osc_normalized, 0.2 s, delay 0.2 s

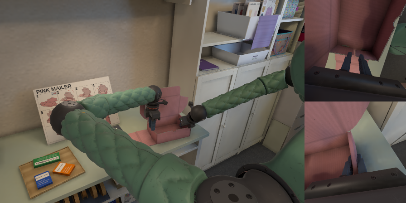R 815 -177 31, 63 -3 -77, -5 -100 -1, 14. L 816 33 71, -2 0 -100, -100 5 2, 23. Base. Camera -66 473 782, 78 -39 -49, -42 -91 4

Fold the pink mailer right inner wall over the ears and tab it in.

[0.000, 0.001, -0.023, 0.000, 0.000, 0.004, 0.77, 0.000, 0.000, 0.000, 0.000, 0.000, 0.000, 0.58, 0.000, 0.000, 0.000]
